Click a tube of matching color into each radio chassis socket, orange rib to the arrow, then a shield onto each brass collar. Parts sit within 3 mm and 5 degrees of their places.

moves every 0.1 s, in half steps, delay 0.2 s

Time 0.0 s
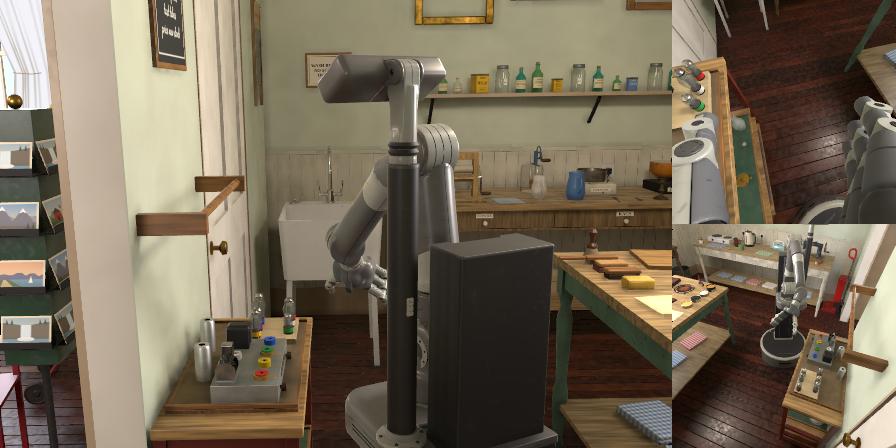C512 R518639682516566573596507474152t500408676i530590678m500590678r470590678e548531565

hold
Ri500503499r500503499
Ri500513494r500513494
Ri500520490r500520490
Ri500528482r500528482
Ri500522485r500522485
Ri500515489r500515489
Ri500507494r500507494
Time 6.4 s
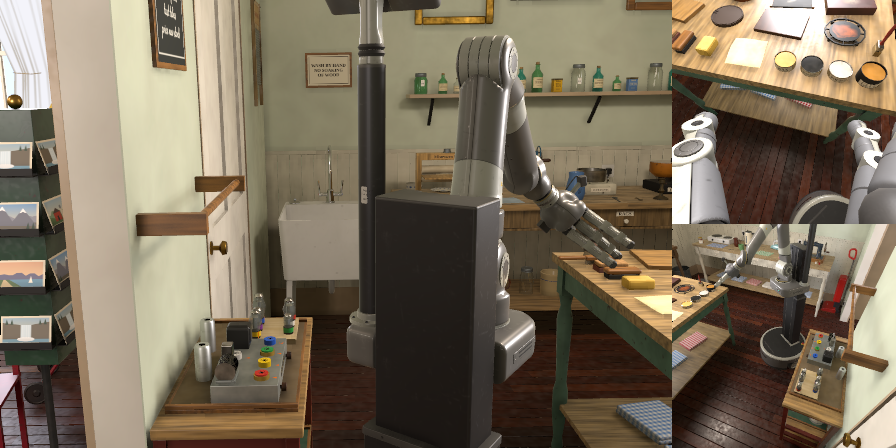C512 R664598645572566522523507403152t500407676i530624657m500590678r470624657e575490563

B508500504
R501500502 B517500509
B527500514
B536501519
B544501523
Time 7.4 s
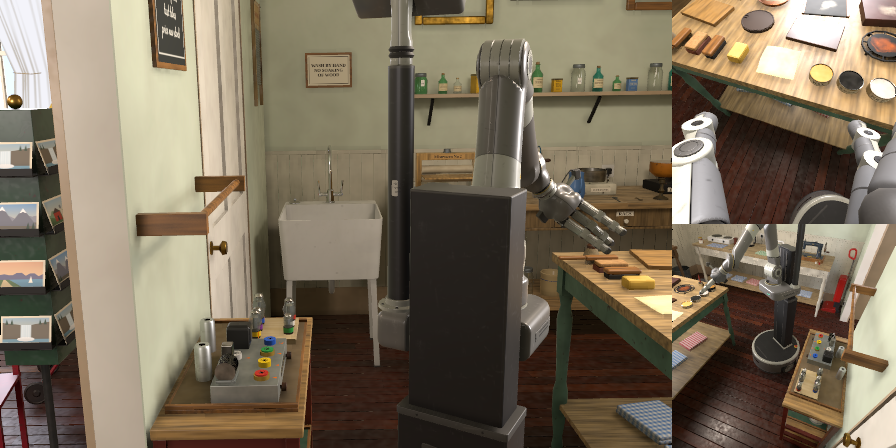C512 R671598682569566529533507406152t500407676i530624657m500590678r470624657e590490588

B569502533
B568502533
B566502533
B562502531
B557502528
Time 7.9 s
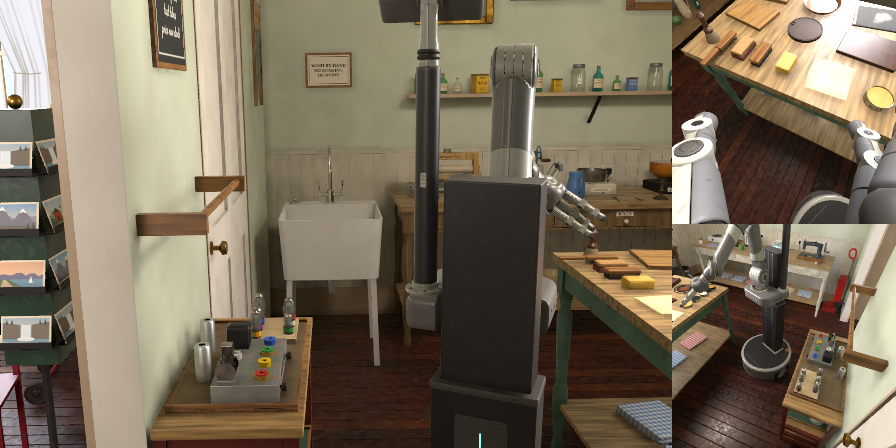C512 R673598726565566537544507411152t500407676i530624657m500590678r470624657e604490622

B551502525
B544501521
B537501516
B528501513
R501498497 B518501509
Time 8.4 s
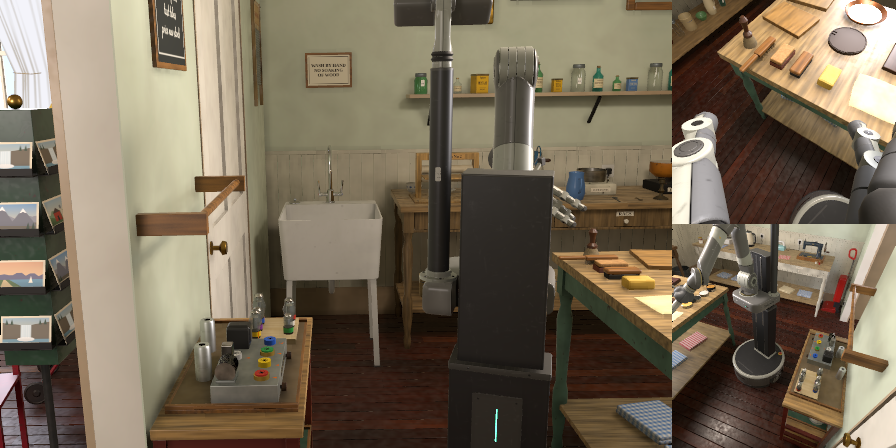C512 R670598759561566543553506415152t500407676i530624657m500590678r470624657e612490651

B508500503
B502500503
B501500508
B502500515
B502501522
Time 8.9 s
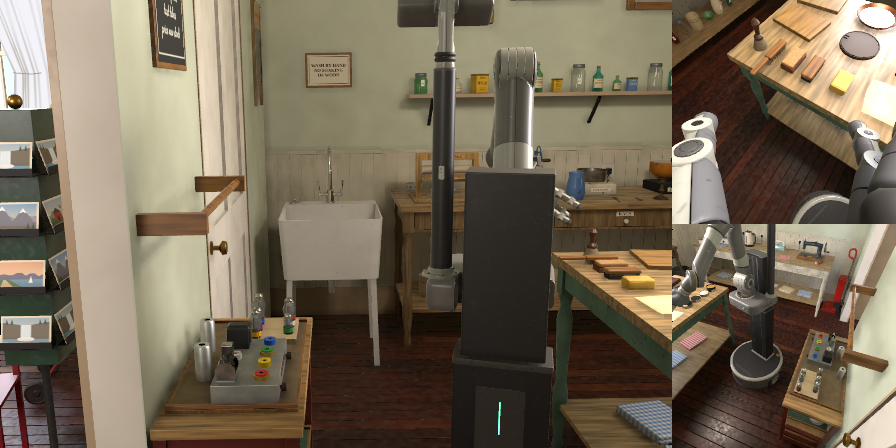C512 R669598767560566545555507417152t500407676i530624657m500590678r470624657e614490660

B503501528
R497500499 B504501533
B505501538
B506501544
B506501550
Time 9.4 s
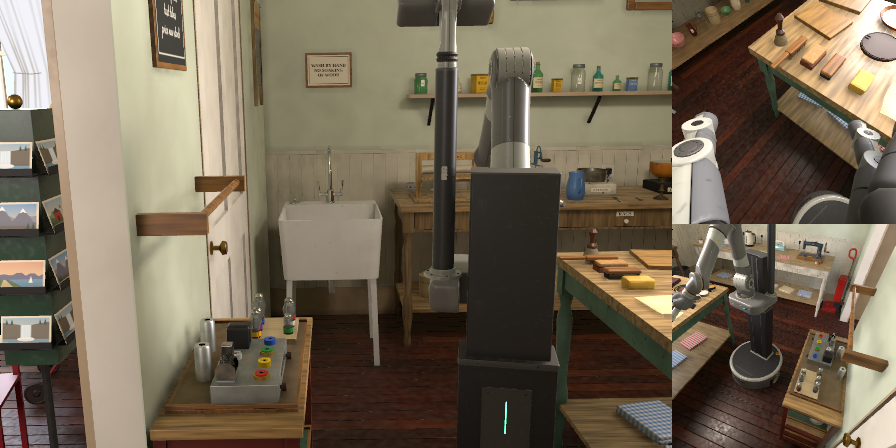C512 R655598774555566551563507423152t500407676i530624657m500590678r470624657e612490662

B506501554
B507501559
B508501564
R498500501 B509501567
B509501571
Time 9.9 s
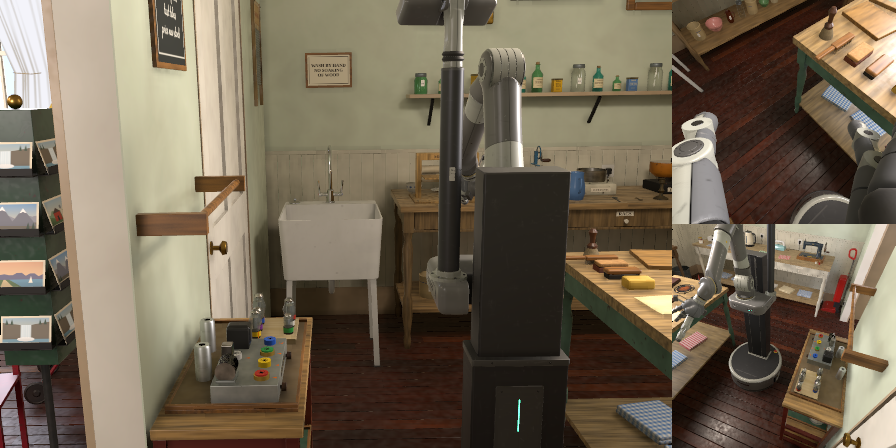C512 R626598785543566561578507438152t500407676i530624657m500590678r470624657e607490666

B509501574
B509501577
B510501579
B510501581
B510501582
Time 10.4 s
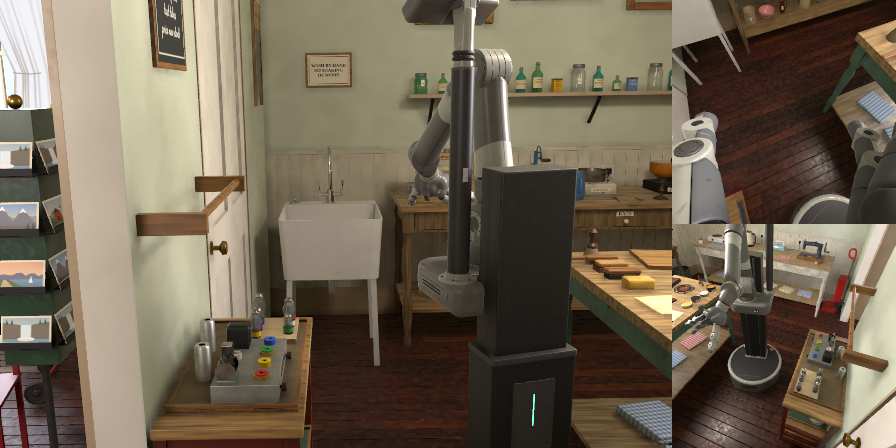C512 R583598789524566571592507462152t500407676i530624657m500590678r470624657e599490669

B510502583
B510502584
B510502583
B510502582
B509502580
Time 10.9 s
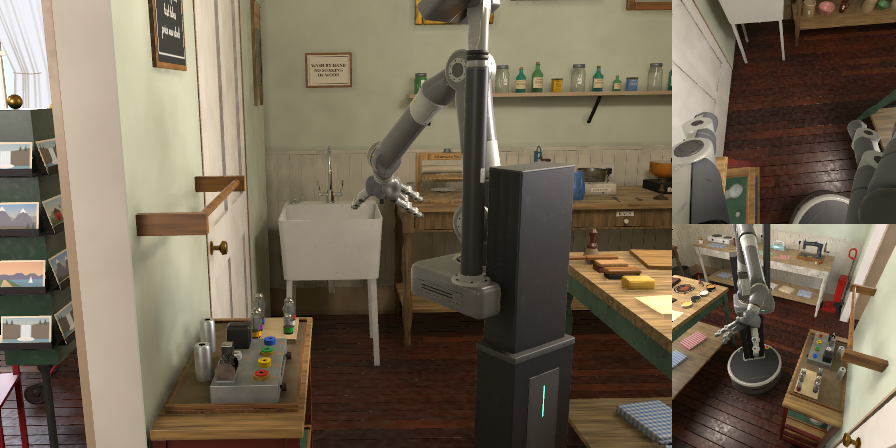C512 R536598779501566575600507493152t500407676i530624657m500590678r470624657e589490671

B509502578
B509502577
B509502574
B508502571
B508502567
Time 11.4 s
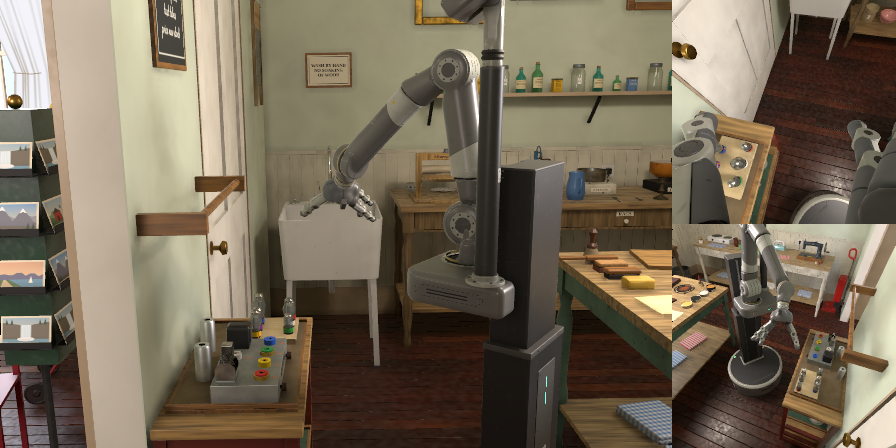C512 R496598756478566572597507523152t500407676i530624657m500590678r470624657e579490669

B507502564
B506502558
B506502555
B506502550
B505502544
